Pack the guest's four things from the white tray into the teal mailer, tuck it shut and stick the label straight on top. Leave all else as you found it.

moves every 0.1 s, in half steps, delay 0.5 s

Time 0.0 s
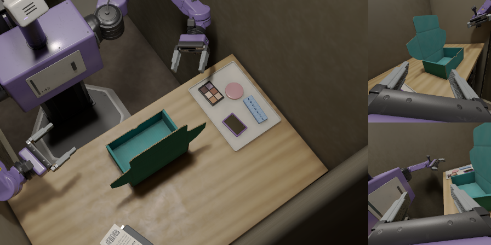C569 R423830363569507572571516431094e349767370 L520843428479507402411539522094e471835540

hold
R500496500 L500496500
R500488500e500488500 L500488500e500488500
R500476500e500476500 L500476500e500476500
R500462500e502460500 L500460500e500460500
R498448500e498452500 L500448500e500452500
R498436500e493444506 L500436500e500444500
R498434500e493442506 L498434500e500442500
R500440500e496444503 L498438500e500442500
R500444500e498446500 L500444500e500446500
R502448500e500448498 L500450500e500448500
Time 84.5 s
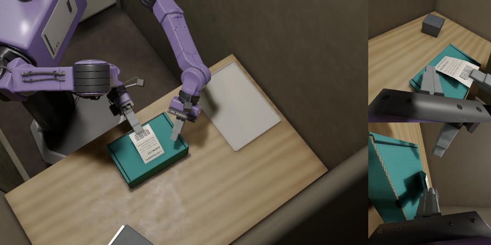C569 R481850374552526418514403478000e455760380 L509845367469560426407500538000e491809483

hold
hold
hold
hold
hold
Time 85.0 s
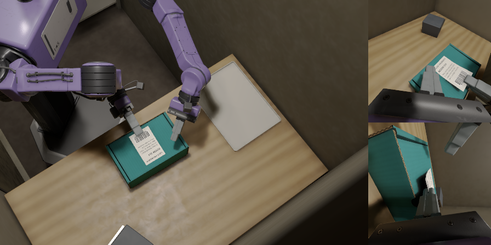C569 R480857375552526418514403478000e458768383 L509845367470560426407500538000e491809483

hold
R498498500
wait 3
L476510484
L450522465
L420536445
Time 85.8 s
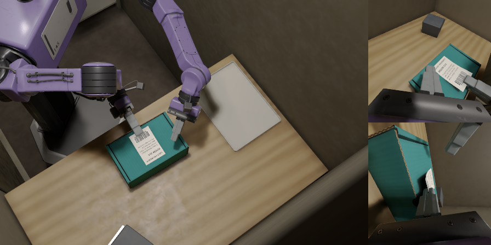C569 R480858375552526419514403478000e458768383 L509845367470560426407500538000e491809483

L408542437
L418548445
L441552461
L469550480
R500500502500500500512 L486544491
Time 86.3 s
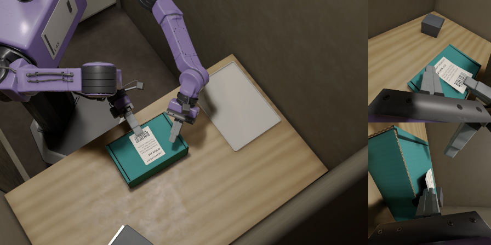C569 R480857375552526419514403478000e458768383 L506847365469560426408499538000e490810482

R500498502 L495528497
R498494502
R495494507
R491494514 L502514500502500500500
R485494526
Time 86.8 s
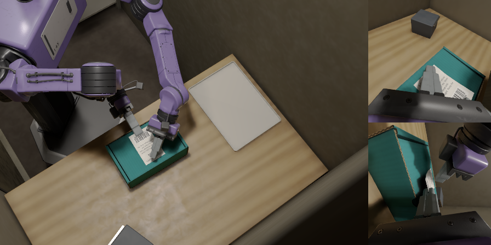C569 R480857375552526419514403478000e458768383 L492855355469560426408499538000e484815475

R478488533 L502514502
R473472526 L499514506
R468450515500500500508 L496514511
R461426500 L492514520
R454408493500502500540 L485514527
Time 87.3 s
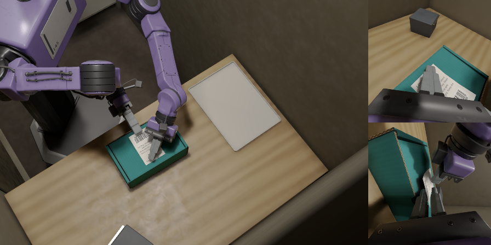C569 R479856376552526419514403478012e458767383 L490858354469559426408500538000e483816474

R449398492500502500540 L480514533
R449398492500502500540 L479516537
R458412492498500500534 L477516539
R468434492 L476516542
R483460495 L476516542
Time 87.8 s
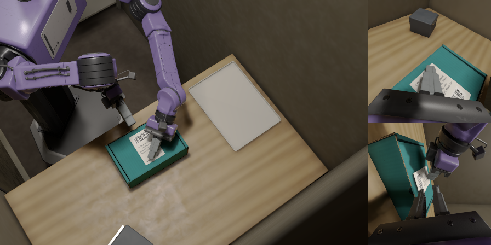C569 R473849381552526419514403478020e456762386 L490858356469559425408500538000e484817476

R493482497 L476516542
L478516541
L477516539
L478516535
L482514530e500510529
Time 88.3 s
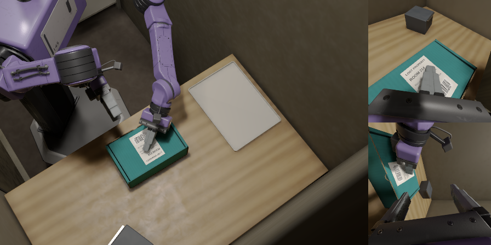C569 R463830380552526419514404478094e447745381 L485859363470559425407501538000e487818486

L490514520
L496514509
L507514493
L512514479
L522512467
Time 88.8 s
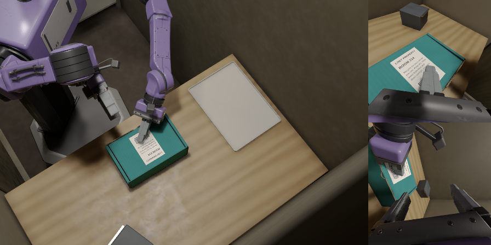C569 R462828380552526419514403479094e445743381 L480859371470559425407501538000e489819495

L528512458
L535512450
L538512445
L538512445
L534512448
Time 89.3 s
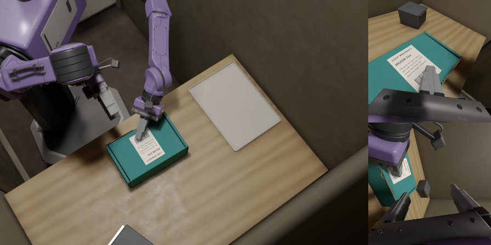C569 R462828380552526418514403479094e446743381 L479859372469559425408500538000e489820496

L531512453
L527512460
L522514469
L516514478
L512514489
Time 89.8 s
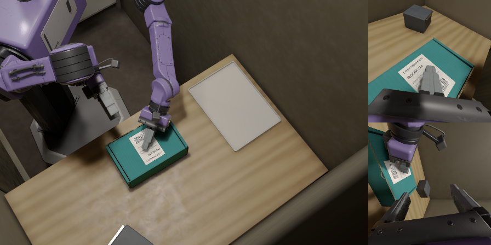C569 R462828380552526418514403479094e446743381 L485859362469559426408500538000e487819485

hold
hold
L504514499
hold
hold
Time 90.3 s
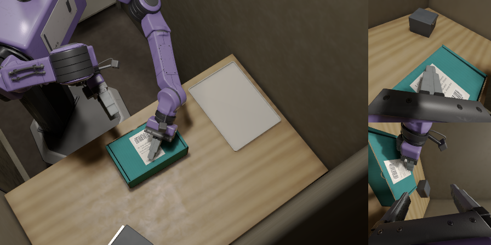C569 R462828380552526418514403479094e446743381 L490858355469559426408500538000e483816475

hold
hold
R505502495
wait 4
L507488503504500499510
L512462510502500500530
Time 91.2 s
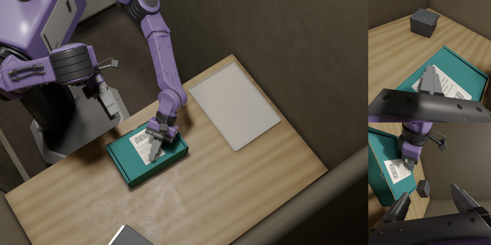C569 R462828380552526418514403479094e446743381 L491858354469559425408500538000e483816474

L526436529
L539420553500500500527
L551418573
L557420582500500500526
L561422580
L558428576500502500511
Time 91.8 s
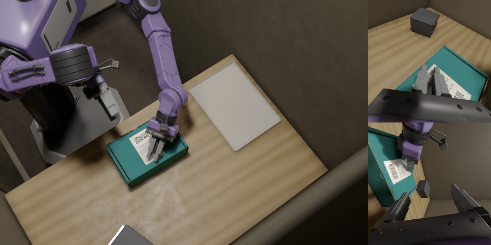C569 R462828379552526418514403479094e445743380 L491857354469560426408500538029e484815475

L547438562
L535452550
L520472531
hold
L503496504
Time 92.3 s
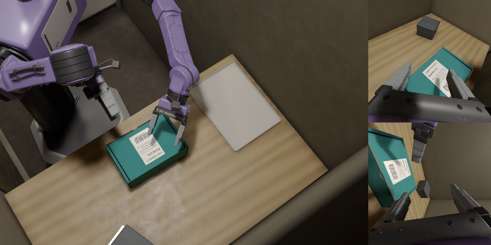C569 R463828379552526418514403479094e445743380 L501841368470560426407500537082e492809488

hold
hold
hold
hold
hold
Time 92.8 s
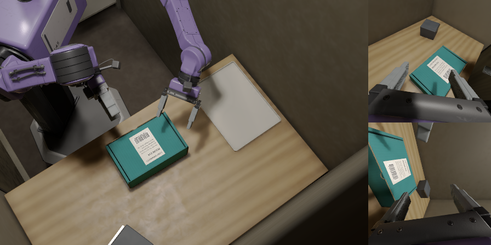C569 R463828379552526418514403479094e445743380 L508832377470560426408501538094e495805496

hold
hold
hold
hold
hold
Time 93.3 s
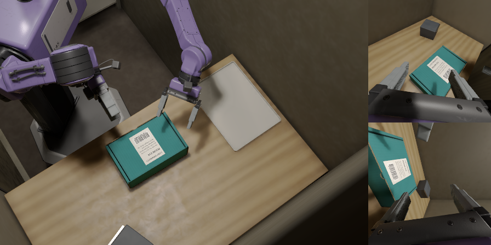C569 R463828379552526418514403479094e446743380 L508832377469560426408500538094e495805496

hold
hold
hold
hold
hold
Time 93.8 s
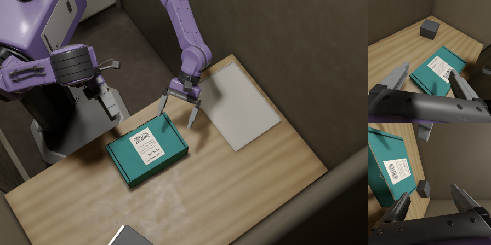C569 R463828379552526418514403478094e446743380 L508832377469560426408500538094e495805496

done
